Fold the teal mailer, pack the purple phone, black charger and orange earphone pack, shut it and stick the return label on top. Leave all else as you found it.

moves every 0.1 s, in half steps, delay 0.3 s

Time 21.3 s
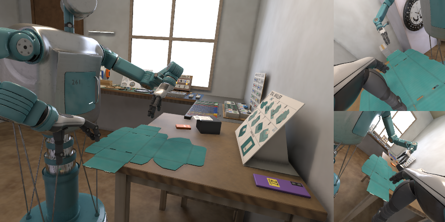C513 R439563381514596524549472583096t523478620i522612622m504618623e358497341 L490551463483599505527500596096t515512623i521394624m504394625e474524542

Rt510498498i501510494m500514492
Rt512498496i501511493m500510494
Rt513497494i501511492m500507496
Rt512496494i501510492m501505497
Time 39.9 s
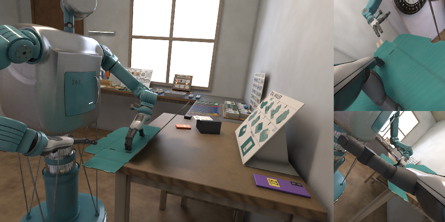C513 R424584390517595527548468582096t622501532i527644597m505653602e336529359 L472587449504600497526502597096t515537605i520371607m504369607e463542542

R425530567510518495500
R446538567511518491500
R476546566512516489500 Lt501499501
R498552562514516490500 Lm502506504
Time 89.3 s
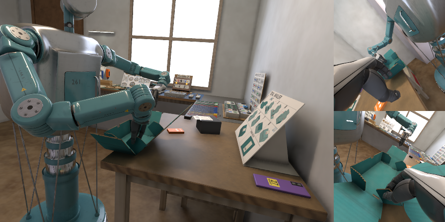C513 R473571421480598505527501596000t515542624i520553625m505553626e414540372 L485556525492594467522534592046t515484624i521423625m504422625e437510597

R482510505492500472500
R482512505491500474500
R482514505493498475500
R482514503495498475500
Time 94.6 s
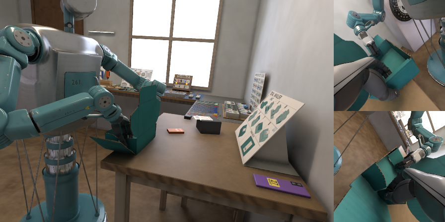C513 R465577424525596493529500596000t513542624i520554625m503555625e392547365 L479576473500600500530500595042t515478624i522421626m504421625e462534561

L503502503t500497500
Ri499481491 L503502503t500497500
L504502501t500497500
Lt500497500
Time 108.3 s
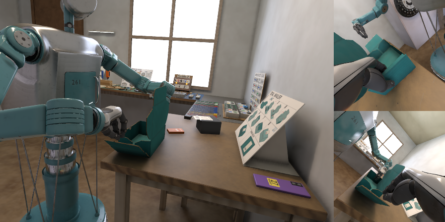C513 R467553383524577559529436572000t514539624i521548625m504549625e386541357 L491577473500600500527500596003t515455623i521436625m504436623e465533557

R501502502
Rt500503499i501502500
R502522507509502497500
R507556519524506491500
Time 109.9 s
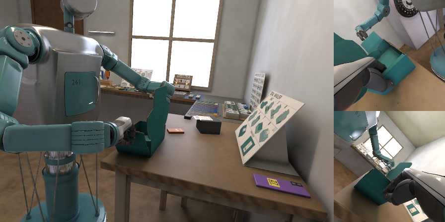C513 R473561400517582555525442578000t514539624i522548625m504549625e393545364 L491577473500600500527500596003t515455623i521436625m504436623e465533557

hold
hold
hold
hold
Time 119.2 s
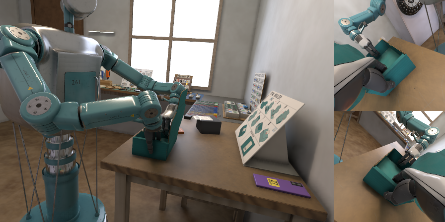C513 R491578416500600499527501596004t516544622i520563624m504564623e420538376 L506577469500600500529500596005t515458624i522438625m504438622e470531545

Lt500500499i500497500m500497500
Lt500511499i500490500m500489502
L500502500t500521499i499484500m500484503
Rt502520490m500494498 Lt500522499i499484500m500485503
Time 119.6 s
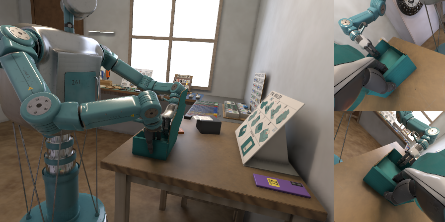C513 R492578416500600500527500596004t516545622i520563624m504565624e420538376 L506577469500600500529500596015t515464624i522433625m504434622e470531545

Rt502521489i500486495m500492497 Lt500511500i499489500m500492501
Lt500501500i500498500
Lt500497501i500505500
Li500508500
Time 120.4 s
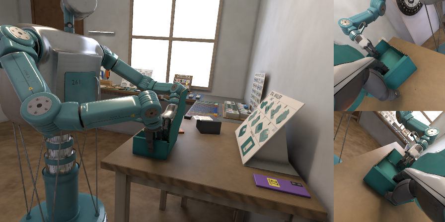C513 R492578417500600500527500596004t516546622i521564624m504565624e420538376 L505577469500600500530500596046t515481625i521422625m504418625e470531545

Lm500504500
Lm500504500
Lm500504500
hold
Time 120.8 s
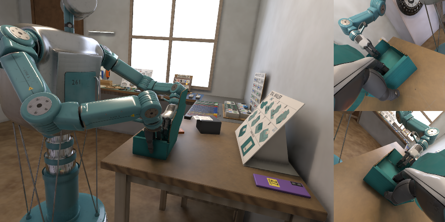C513 R492578417500600500527500596004t516546622i521564624m504565624e420538376 L505577469500600500530500596042t515480625i521424625m504422625e470531545

hold
Rt502520490m501492497
hold
Li500501500
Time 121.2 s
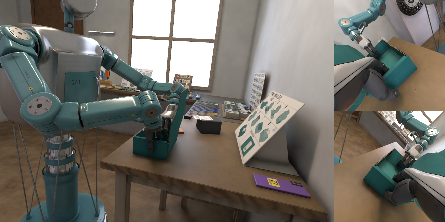C513 R492578417500600500527500596004t516546622i521564624m504565624e420538376 L506577469500600500530500596040t515480624i521425625m504425625e470531545

L500494500t500497500m500502500
L500466500t500495500m500505500e508482509
L500434500t500495500i500501500e514468510
L498418499498500499500t500495500i500499500m500499500
L492420491496496501500t500496500i500499500m500498500
L471440470484488504500t500500499i500501500m499500500
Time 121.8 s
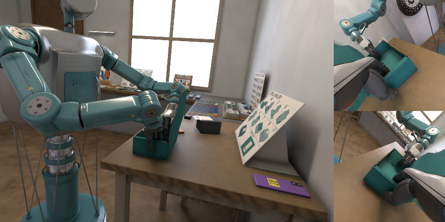C513 R492578417500600500527500596004t516546622i521564624m504565624e420538376 L506571469500600500529500596034t515476625i521426625m504429625e472527546

L449462447473480506500t500494498i500506499m500504499
L436478434469476507500t501493498i500507499m500505499
R500500500 L438484437469476507500t500498501i500503500m500504500
L460490460477484506500i500503501m500504501
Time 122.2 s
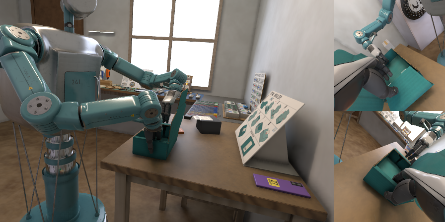C513 R492578417500600500527500596004t516545622i521564624m504565624e420538376 L501558464499600492524508597032t515474624i521426625m504428625e471527549

Lt499501502i500503501m500504501
Lt500497500i500505500m500505500
L500500500t500495500i500506500m500505500
Lt500494500i500506500m500505500
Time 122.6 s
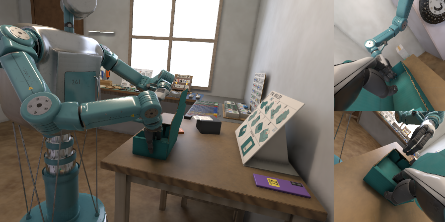C513 R492578417500600500527500596004t516545622i521564624m504565624e420538376 L491555453497597474509526596023t515470624i521431626m504433625e467532551

Li500506500m500505500
Lt500495500i500506500m500505500
Lt500495500i500506500m500505500
Lt500494500i500506500m500505500
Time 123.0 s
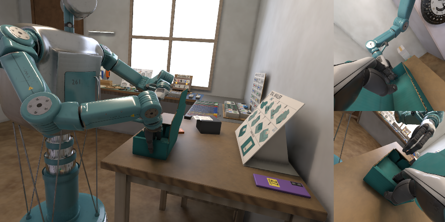C513 R492578417500600500527500596004t516546622i521564624m504565624e420538376 L491555453497596474510527596010t515465625i521439626m504440625e467532551

Rt501515493i500489497m500493497 L497504489t500495500i500507500m500506500
Rt500512495i500491497m500494497 L487506467501502498500t500492498i500506498m500503499
R500502500t500509496i500493498m500495498 L480508450502504499500t501483493i499511495m500505497
Rt500508497i500494498m500496498 L477510445502504501500t502482493i499512495m500505497
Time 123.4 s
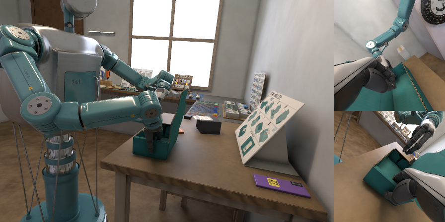C513 R492578417500600500527500596004t516545622i521564624m504565624e420538376 L491555453497596474510527596000t515459625i521446626m504446626e467533550

Rt500507498i500495499 L477510445500504500500t501490496i499507497m500502499
Ri500496499m500497499 L477508445501504498500t501498499i500503499m500500501
R500502500t500507497 L477508445502504499500t501499499
Rt500507497 L475508444502504501500i500502499
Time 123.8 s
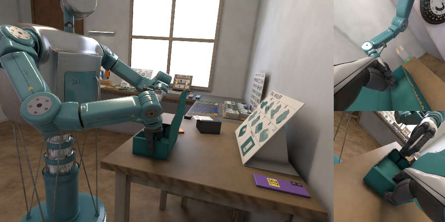C513 R492578417500600500527500596005t515544622i521564624m504565623e420538376 L487557443497597475512525596000t514455624i522448626m504449624e469534541

L477508445500504500500e504498453
R500504500t499506498i500496499 L477508445500504500500
L482508455
L491504476
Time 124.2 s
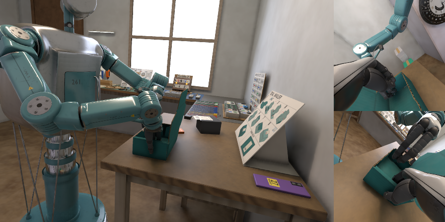C513 R492578417500600500527500596005t515544623i521564625m504565624e420538376 L482559431496597476515524596000t515457624i522448625m504449625e470534530

hold
hold
hold
hold
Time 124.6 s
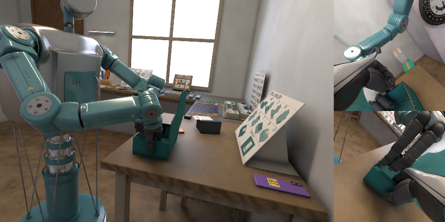C513 R492578417500600500527500596006t515544623i521564625m504565624e420538376 L479560423496597476517524596000t515457624i522447625m504449625e469534525

L501514498
L501526498
Rt500506498i500497499 L499526498
L499520498
L500518500
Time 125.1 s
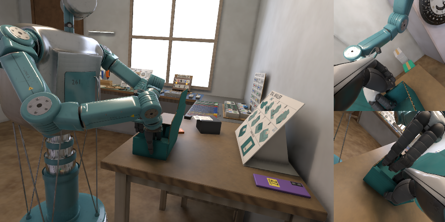C513 R492578417500600500527500596006t515544623i521564625m504565624e420538376 L479562423496597476516524596000t515457624i522447625m504449625e469535525

L502516501i499503499
L501522502
L501526502t501493498i499505499m501500500
L501530504
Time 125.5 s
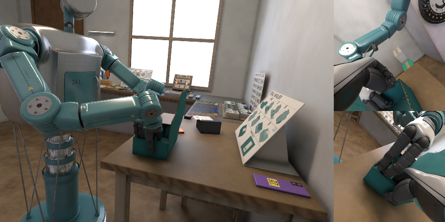C513 R492578417500600500527500596006t515544623i521564625m504565624e420538376 L478565423496597475517525595000t515457624i522447625m504450624e468537525

L501534504504500501500t501491498i499506498m500500501
L501534504t501490497i499507497m500501501
Li499508497
Lt502489496m500502501
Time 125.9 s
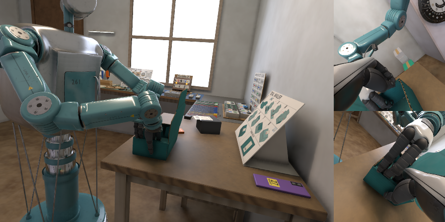C513 R491578417500600500527500596006t515544623i521564625m504565624e420538376 L479565423497597474517526595000t515456624i521448626m505450623e467537525

hold
Rt502506498 Lt502487495i499510496
hold
Lt502485494i499511495m500503500
hold
Lt503483493i499512495m500504500
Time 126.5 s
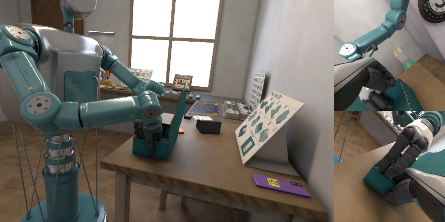C513 R491578417500600500527500596006t515544623i521564625m504565624e420538376 L479565423497596474517526595000t514455624i521448626m504450623e467537525

Rt503513494i499492498m500495498
Rt504522489i499486496m501491497 Lt503481492i498513494
Rt504523489
Rt504522489i499486495m500491496 Lt503480491i497513494m501505499
Lt504479491i498514494
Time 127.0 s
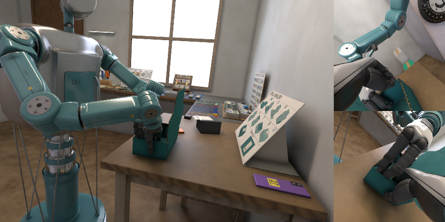C513 R491578417500600500527500596005t515545623i521564625m504565624e420538376 L478565422497596474517526595000t514455624i523449625m504450623e467537525

Lt504478490i498515493m500506499
Lt504477489
Lt504476488
Lt504475488m501506498
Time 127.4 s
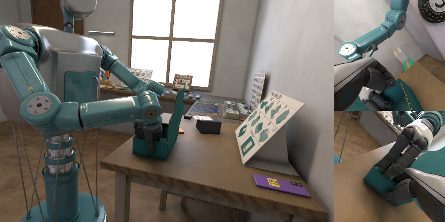C513 R491578417500600500527500596004t515545622i520563625m504564624e420538376 L479565423497596474517526595000t514454624i525450625m505450623e467537525

Lt504474487i492515493
Lt504473486i492515492
Rt504519491i500488496m501493497
Rt503514494i500492498m501494498 Li493517491m500508497
Rt503510496i500494499m501495498
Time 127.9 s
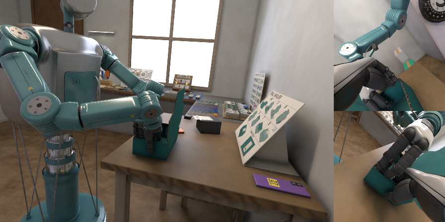C513 R491578417500600500526500596004t515545622i520563624m504564624e420538376 L479565423497597474516526595000t515454624i526450625m505450623e467537525

Rt502508497i500496499m500496498
Rt502506498i500497499m500497499 Lm501508498
Rt502505498
Rt502504498i500498499m500498499
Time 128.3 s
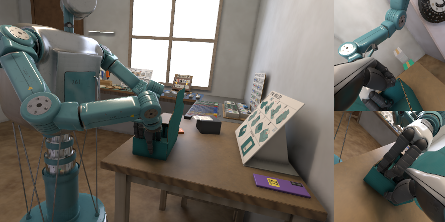C513 R491578417500600500527500596005t515544623i521564625m504565624e420538376 L479565423497597474517526595000t514454623i523450625m503450622e467537525

hold
Rt502504499i500498500
hold
Ri500498500m500498500
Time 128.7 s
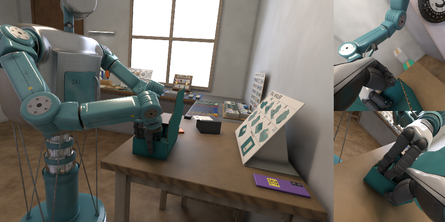C513 R491578417500600500527500596006t515543623i521564625m504565624e420538376 L479566423497597474517526595000t514454623i523450625m504450622e467537525

hold
Rt501502500i500499500m500499500 L501516504
Rt500500499i500500499m500500499 L501490504
Rt500499500i500501500m500501500 L507468519503498503500
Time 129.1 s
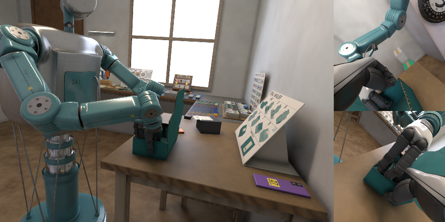C513 R491578417500600500527500596007t515543623i521564625m504565624e420538376 L479566423497597474517526595000t514453623i523450625m504450623e467537525

Rt500498500i500502500m500502500 L521456548499496502500t505478489i497516492m501507497
Rt500497500i500503500m500503500 L531464576498492499500t505478488i497516492
Rt500497500i500503500m500503500 L538478593500490500500t505477488m501508496
Rt500487500i500506500m500507500 L542486601499490502500
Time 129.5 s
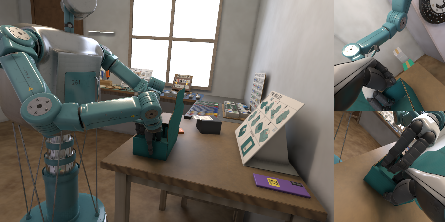C513 R492578417500600500527500596009t515542623i521566625m504566624e420538376 L481560428496597476515525596000t513451622i522451625m504450624e469535529

Rt500485501i500504500m500506501 L544488601498492501500
Ri500501500m500503501 L532490579500494500500t506478489
Rt500493501m500499501 L515494538500496500500t505481490i498514493m502507496
Rm500497500 Lt504489494i500509496m501503498
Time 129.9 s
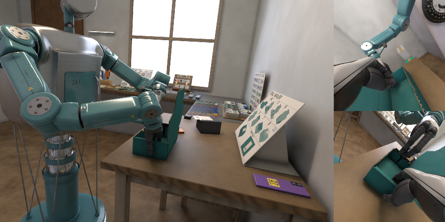C513 R492578417500600500527500596026t515531624i521571625m504573624e420538376 L489556448498597474508526596000t513451622i521450625m503449624e468533547

Ri500499500m500497500 Lt502496497i499504499m500501500
L500502500t500503500i498498501m499499501
Lt500503500m499499501
Lt500501500
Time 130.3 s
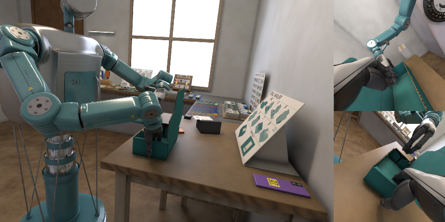C513 R492578417500600500527500596031t515524624i521570625m504571625e420538376 L491555453499597474507526596000t514452622i524450625m504449624e467533551

L500502500m500499501
Li500499500
hold
Lt500501500
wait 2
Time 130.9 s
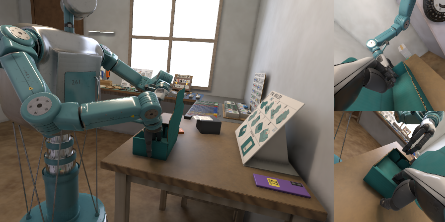C513 R492578417500600500527500596031t515524625i521570625m504570625e420538376 L491555453499597474507526596000t513455622i523448625m503448626e467533551

Rt500505500i500496500m500495500 L518492537493504502500t500503500i501498501m500497500
L537484572485508502500t500514502i501489502m499488501
Rt500505500i500496500m500495500 L544486589480510502500t500526502i502478502m499480501
Rt500505500i500496500m500495500 L544494587479510502500t500527501i501477500m500479500
Rt500504500i500496500m500495500 L544506581476510503500t501518500i499485499
Rt500505500i500496500m500495500 L543518578475508505500i498493498m501493499
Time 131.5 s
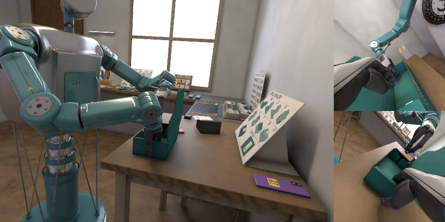C513 R492578417500600500527500596022t515529625i521566625m504566625e420538376 L497553465496594466511535593016t513468624i524437627m502436626e464532559

R500500500t500505500i500496500m500495500 L543526578475508505500t501502500i498497499
Rt500505500i500496500m500495500 L541526571476508503500m501499500e494506500
Rt500505500i500496500m500494500 L524518543485504502500i499500500
Rt500500499i500495500m500499499 Lt501499501i499501500
